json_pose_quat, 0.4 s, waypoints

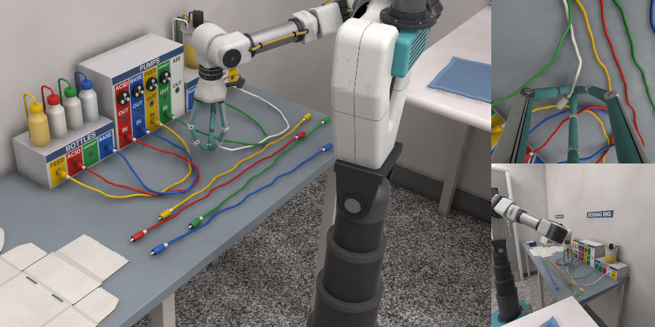R 488 -255 821, 0 1 -100, -36 93 0, 3, tips 0 -10 200, 3 3 200, -8 5 199. Base. Camera -275 1092 1795, 37 -75 -55, -89 -46 3
{"arm": {"position": [0.488, -0.255, 0.821], "rotation": [0.003, -0.185, 0.983, 0.003], "gripper": 0.003, "thumb": [0.000, -0.010, 0.200], "index": [0.003, 0.003, 0.200], "middle": [-0.008, 0.005, 0.199]}, "base": [0.000, 0.000, 0.000]}

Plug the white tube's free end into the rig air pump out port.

{"arm": {"position": [0.487, -0.255, 0.822], "rotation": [0.002, -0.185, 0.983, 0.003], "gripper": 0.002, "thumb": [0.000, 0.002, 0.196], "index": [-0.010, -0.006, 0.194], "middle": [0.004, -0.002, 0.194]}}
